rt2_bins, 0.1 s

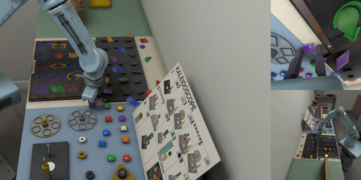R 354 -382 817, 0 1 -100, 85 53 1, 30. Base. Camera -188 -1061 1672, 56 48 -68, 71 -70 8

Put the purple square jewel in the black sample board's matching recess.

0 128 128 127 128 128 128 149 128 128 128
